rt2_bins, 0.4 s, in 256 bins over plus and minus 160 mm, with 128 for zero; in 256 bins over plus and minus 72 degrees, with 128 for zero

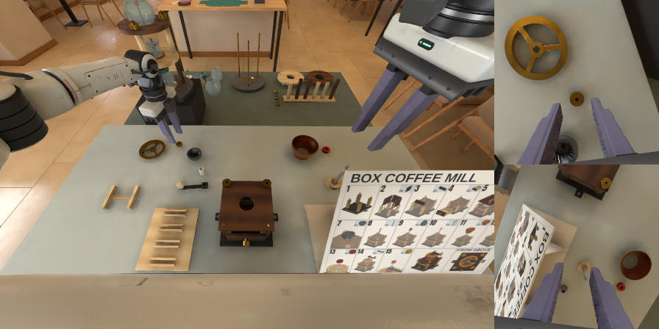R 380 -229 303, 0 0 -100, 96 27 0, 38. L 622 274 61, 0 0 -100, 96 -26 0, 42. Base. Head 0 54. Camera 143 0 538, 58 0 -81, 0 -100 0

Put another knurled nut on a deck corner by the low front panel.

0 128 128 128 128 128 128 178 128 128 118 128 128 128 171 128 128 128 128 128
